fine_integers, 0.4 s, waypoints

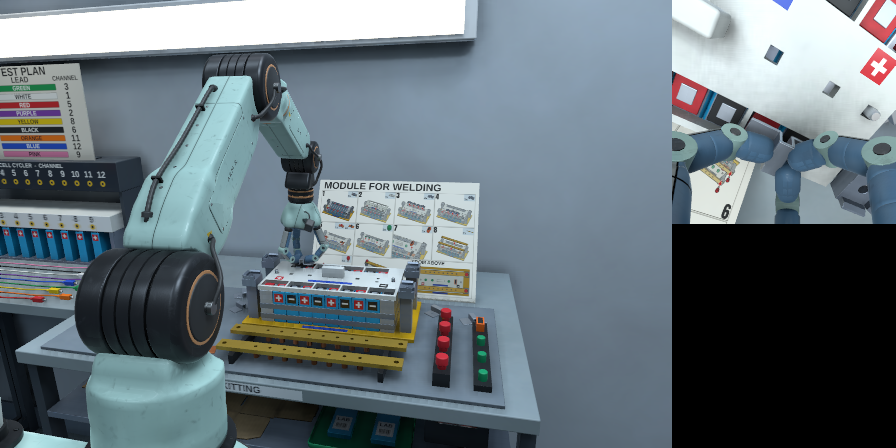R 583 42 113, -2 4 -100, 0 100 4, 9, tips 0 -16 132, 7 8 130, -8 8 130. Base. Camera -449 -319 526, 93 24 -28, 25 -97 -3
58289,4150,11297,66,-31208,-637,916,0,-1643,13192,737,751,13029,-768,756,12985,0,0,0

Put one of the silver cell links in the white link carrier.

58365,4150,10993,47,-31495,-667,0,0,-1020,12784,391,222,12648,-561,265,12688,-4,-5,-1
